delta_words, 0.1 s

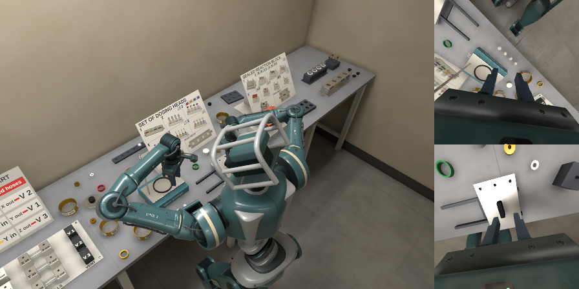R 72 1164 1092, 1 100 0, 74 -1 68, 31. L -169 1003 803, 0 100 1, -30 1 -96, 37. Base. Camera 2094, 0 71 71, 100 0 0

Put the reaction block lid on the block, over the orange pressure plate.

R left 9 down 20 near 11 tipaway 0 L right 0 B500500500
